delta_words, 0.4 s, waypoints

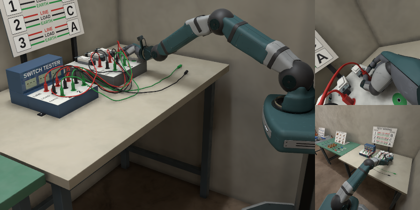R -190 592 1824, -96 28 5, 5 -1 100, 2, tips 18 32 108, 19 54 109, 7 45 63. Base. Camera 667, 0 43 90, 100 1 0

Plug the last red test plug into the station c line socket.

R right 2 down 20 near 2 tipnear 1 ccw 1 tipright 8 close 2t498513491i505480482m500500500 B500500500
